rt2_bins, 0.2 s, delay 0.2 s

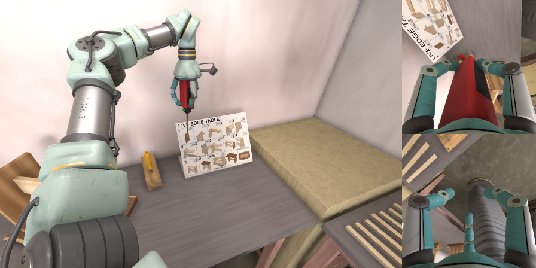R 456 -377 1214, -1 0 -100, -100 0 1, 60, tips 0 -38 147, 33 19 146, -33 19 146. L 478 506 1313, -5 -1 -100, -33 -94 3, 39, tips 0 24 145, 18 -18 145, -32 -8 145. Base. Head 45 33. Camera 101 56 1552, 58 60 -55, 71 -71 -1

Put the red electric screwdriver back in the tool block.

0 128 130 129 128 128 128 147 128 128 128 128 128 128 128 128 128 128 130 127 127 128 128 212 128 128 128 128 128 128 128 128 128 127 129 128 128 128
